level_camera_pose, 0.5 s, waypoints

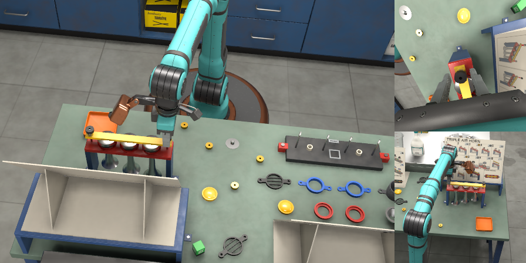R -27 1156 941, 0 100 0, -9 0 -100, 42. Camera 1374, 4 77 64, 100 -5 0
R493789485500600500491500400042

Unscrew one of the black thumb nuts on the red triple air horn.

R493789485500600500511500401015
